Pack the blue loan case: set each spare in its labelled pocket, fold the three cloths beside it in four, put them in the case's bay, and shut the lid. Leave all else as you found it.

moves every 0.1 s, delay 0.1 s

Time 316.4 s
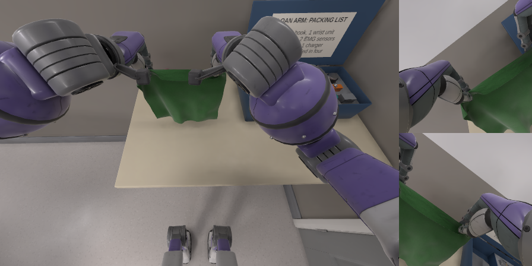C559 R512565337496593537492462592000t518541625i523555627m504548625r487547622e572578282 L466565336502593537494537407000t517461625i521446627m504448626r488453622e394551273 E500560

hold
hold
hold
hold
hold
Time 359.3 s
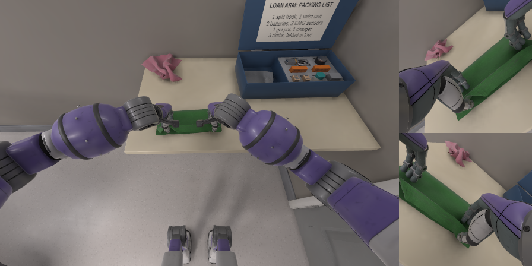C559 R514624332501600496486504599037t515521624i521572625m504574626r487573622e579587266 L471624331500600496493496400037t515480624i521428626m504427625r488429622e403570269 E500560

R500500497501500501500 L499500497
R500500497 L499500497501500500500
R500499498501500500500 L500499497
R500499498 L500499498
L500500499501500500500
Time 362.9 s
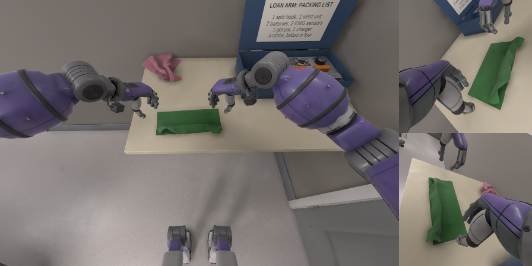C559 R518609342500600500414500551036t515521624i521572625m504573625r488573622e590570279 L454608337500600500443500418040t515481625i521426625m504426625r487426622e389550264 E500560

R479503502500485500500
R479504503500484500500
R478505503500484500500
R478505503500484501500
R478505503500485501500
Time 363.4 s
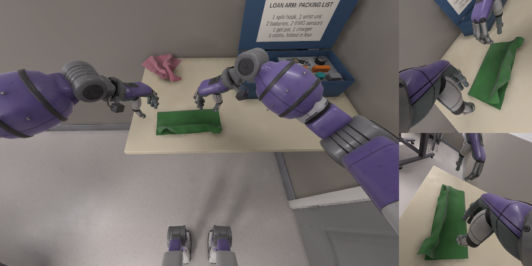C559 R506611343500600500403500524036t515521624i521572625m504573625r488573622e580570286 L454608337500600500443500418040t515481625i521426625m504426625r487426622e389550264 E500560

R478507503500485500500
R478509502500486500500
R478513503501487500500
R479518502500489500500
R481519502500491500500
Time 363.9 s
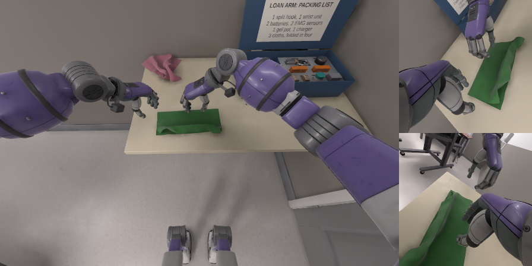C559 R495617344500600500400500499036t515521624i521572625m504573625r488573622e566569292 L454608337500600500443500418040t515481625i521426625m504426625r487426622e388550264 E500560

R485516502500493500500
R492511501501495500500
R497505500
hold
R500500500
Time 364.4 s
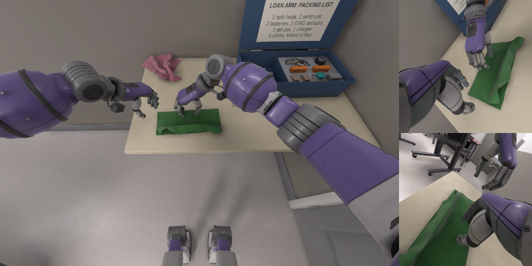C559 R490622345500600500400500492036t515521624i521572625m504573625r488573622e560570293 L454608337500600500443500418040t515481625i521426625m504426625r487426622e389550264 E500560

hold
R500501500
R500502500
R500504500
R500506500
R500507500
R500506500
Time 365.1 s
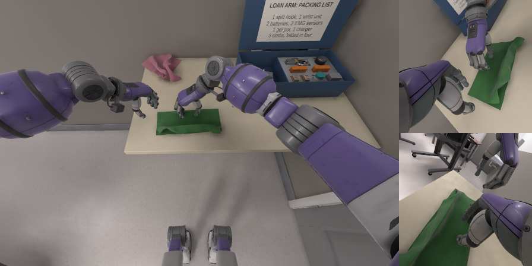C559 R490624345500600500400500492036t515521624i521572625m504573625r488573622e559570292 L454608337500600500443500418040t515481625i521426625m504426625r487426622e389550264 E500560

R500506500
R500505500
R500503500
hold
hold
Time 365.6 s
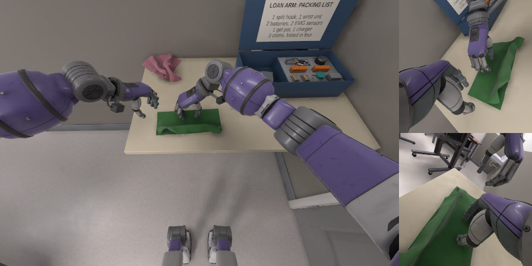C559 R490626345500600500400500492036t515521624i521572625m504573625r488573622e558571292 L454608337500600500443500418040t515481625i521426625m504426625r487426622e389550264 E500560

hold
R500502500
R500503500
R500504500
R500504500i500501500
R500505500
hold
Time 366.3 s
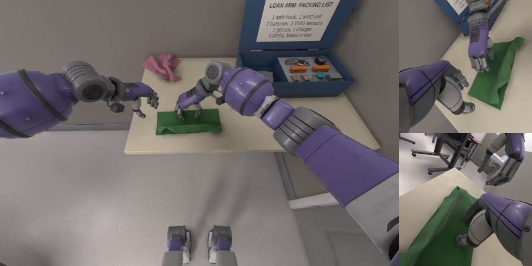C559 R490627345500600500400500492036t515521624i521571625m504572625r488573622e558571292 L454608337500600500443500418040t515481625i521426625m504426625r487426622e388550265 E500560

Rm501500500
Rt499501500
hold
Ri500502500
Rt499503500i500498500m500498500r500496500
Rt499505500i500496500m500496500r500494500
hold
R501504500t500505500i500496500m499496500r500494500
Rt500505500i500496500m499496500r500494500
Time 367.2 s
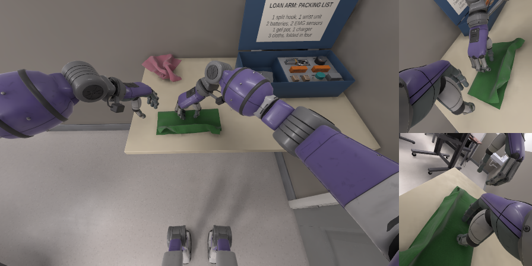C559 R490627345500600501400500492030t515523624i521568625m504569625r488567622e558571292 L454608337500600500443500418040t515481625i521426625m504426625r487426622e388550265 E500560

Ri500496500m500496500r500494500
Rt500505500i500495500m500496500r500494500
Rt500505500i500495500m500496500r500494500
Rt500505500i500495500m500496500r500494500
Rt500506500i500495500m500496500r500494499
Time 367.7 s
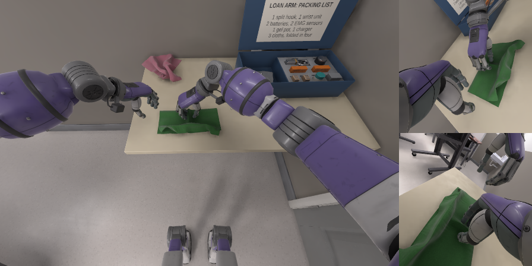C559 R490627345500600501400500492019t515528625i521562625m504563625r488558622e558571292 L454608337500600500443500418040t515481625i521426625m504426625r487426622e388550265 E500560

R500503499t500506500i500495500m500496500r500494499
R500504499t500506500i500495500m500496500r500494500
Rt500506500i500494500m500496501
Rt500507500i500494500m500496501r500495500
Rt501508499i500494499m500495500
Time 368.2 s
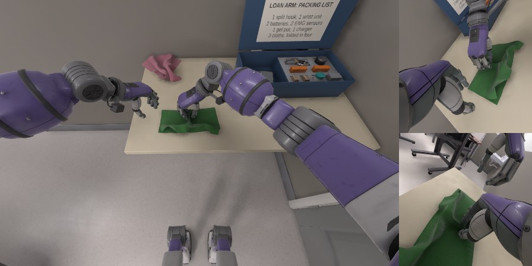C559 R490627345500600501400500492007t514534625i521555626m504556625r488550622e558571292 L454608337500600500443500418040t515481625i521426625m504426625r487426622e388550265 E500560

Rt501504499i500493499m500494500
R501504499m500494500
Ri500498500m500494500
Rt501511498i499497499m500498499
Rt502518495i499493497m501497497
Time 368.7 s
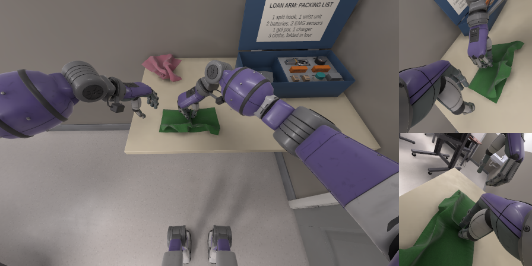C559 R490627345500600501400500492003t514533626i521551626m504551626r488547622e558571292 L454608337500600500443500418040t515481625i521426625m504426625r487426622e389550265 E500560

Rt502525492i499489495m501495496
Rt503525491i499488495
R501504500
hold
hold
hold
hold
hold
hold
R501505500
hold
R501504500
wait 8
R500499500
R501497500
R501492500t502523492
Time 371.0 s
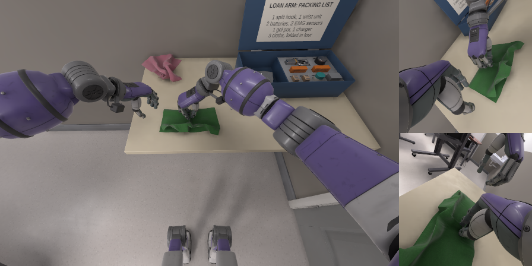C559 R490626345500600500400500492001t515535625i522552626m504552626r487548622e558571292 L454608337500600500443500418040t515481625i521426625m504426625r487426622e389550264 E500560

R500487500
R500483500500501500500
R501482500499501500500
R501482500 L500500500
R500483500499500501500
